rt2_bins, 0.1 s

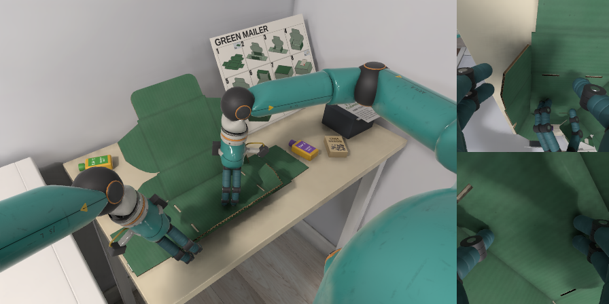R 520 -75 20, 3 7 -100, -83 56 2, 83, tips 0 -50 146, 12 50 147, -12 50 146. L 443 114 58, 0 -50 -86, 100 1 0, 83, tips 0 51 145, 12 -50 147, -12 -50 147. Base. Camera 62 297 617, 60 -49 -64, -62 -78 2

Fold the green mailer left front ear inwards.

0 128 128 128 128 128 128 83 128 128 128 128 128 128 128 128 128 129 129 123 128 128 128 86 128 128 128 128 128 128 128 128 128 128 128 128
